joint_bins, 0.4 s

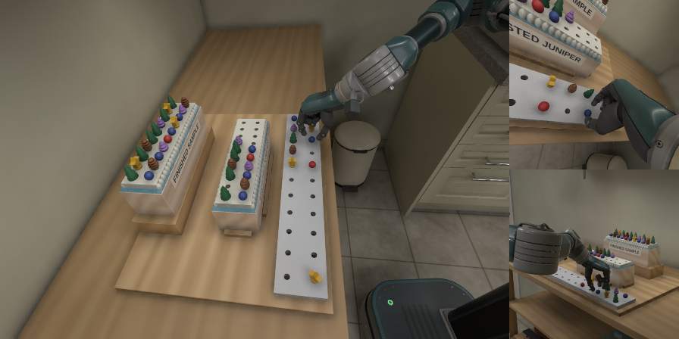R joints 101 93 -113 130 -139 67 -102, 436 -372 56, 6 -3 -100, 88 -47 6, 14, tips 15 26 124, 15 68 126, 7 43 74, -10 40 66, -21 39 59. Torso joints 667. Camera 549 145 518, 7 -66 -75, -100 1 -10

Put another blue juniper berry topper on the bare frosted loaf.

124 127 125 127 123 124 132 38 128 128 128 128 128 128 128 128 128 128 128 128 128 128 128 128
